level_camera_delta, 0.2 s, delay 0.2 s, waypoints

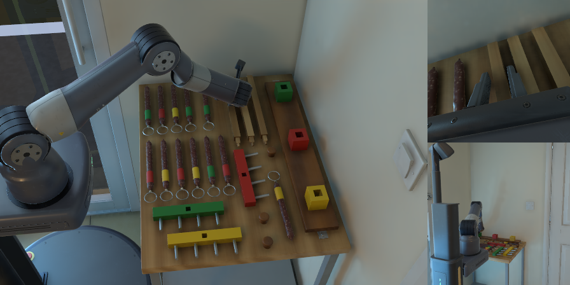R 56 1056 1155, -9 65 75, 99 1 11, 31. Base. Camera 1078, 1 75 66, 100 -1 0

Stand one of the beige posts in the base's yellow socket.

R500504500501500499500 B500500500
